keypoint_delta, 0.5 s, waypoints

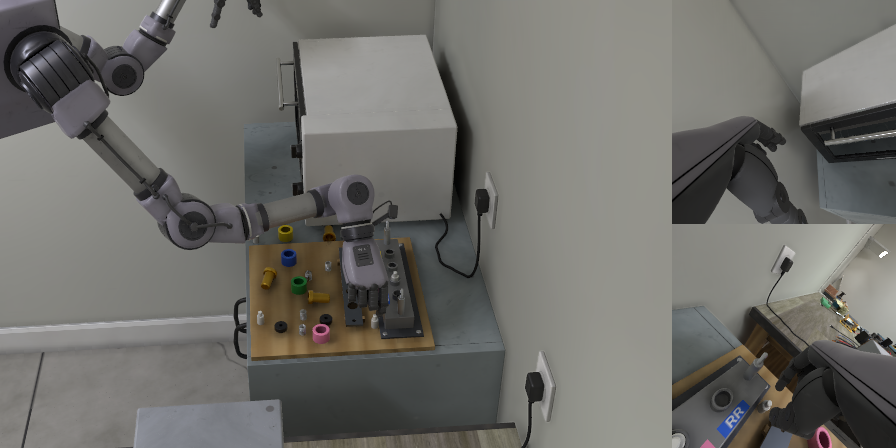R 66 1297 1490, 0 100 0, 26 0 -97, 11, tips 15 28 124, 22 64 126, 5 44 74, -11 40 66, -27 37 60. L -241 1026 2212, 0 100 0, -82 0 -57, 96, tips 15 12 123, 26 -105 124, 5 -106 125, -16 -106 122, -40 -102 103. Base. Camera 1354, 0 59 80, 100 0 0

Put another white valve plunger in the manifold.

R501522502497500502499499493t500500500i500500500m500500500r500500500l500500499 L500500500 B500500500
